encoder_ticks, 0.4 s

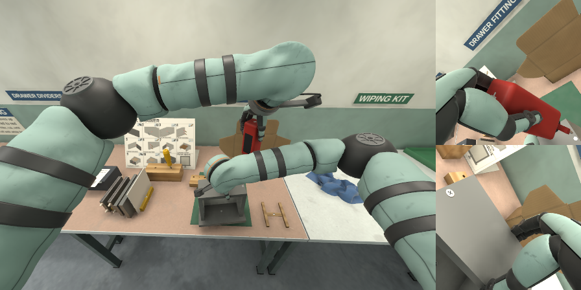R joints 95 33 -87 108 86 -104 121, 466 -14 194, 2 -21 -98, 99 13 -1, 74, tips 12 -3 105, 18 83 105, 4 84 105. L joints 116 22 -69 81 121 -131 143, 474 -76 413, 0 2 -100, -96 -28 -1, 29, tips 33 -18 103, 15 -63 105, 3 -57 104. Torso joints 289. Base. Camera 126 2 631, 81 3 -59, 3 -100 0
3130,2425,1056,3278,3026,863,3425,74,12,-3,105,18,83,105,4,84,105,3373,2295,1259,2970,3430,555,3674,29,33,-18,103,15,-63,105,3,-57,104,289,0,0,2048

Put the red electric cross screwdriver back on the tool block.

3131,2425,1055,3278,3026,861,3425,59,16,49,97,17,48,105,4,65,104,3374,2295,1259,2970,3431,555,3675,13,27,-59,83,16,-30,93,4,-46,99,289,0,0,2048
